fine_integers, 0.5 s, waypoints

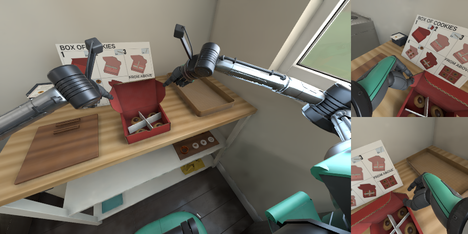R 576 -164 184, 39 60 -70, 75 -65 -14, 14, tips 15 26 125, 15 67 126, 6 44 74, -10 40 66, -21 39 60. L 561 71 167, 52 -41 -75, -60 -80 2, 0, tips 15 -38 124, 17 -51 125, 7 -45 63, -10 -42 56, -22 -42 51. Base. Camera 144 -30 431, 65 -27 -71, -34 -94 5
57560,-16364,18407,-23509,-9997,-8867,1408,1523,2643,12464,1498,6715,12566,631,4388,7431,-975,4008,6603,-2138,3893,5956,56114,7105,16695,25939,-8426,9745,0,1482,-3849,12392,1678,-5060,12526,673,-4472,6302,-1004,-4240,5588,-2187,-4154,5077,0,0,0

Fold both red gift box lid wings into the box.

54038,-15297,16799,-23035,-16086,-6444,1372,1521,2663,12462,1538,6737,12571,620,4340,7391,-980,4003,6593,-2120,3882,5968,56100,7099,16700,25939,-8433,9742,0,1718,-5963,11520,2105,-2885,11439,673,-4473,6292,-1052,-4192,5642,-2147,-4155,5065,-3,-12,0
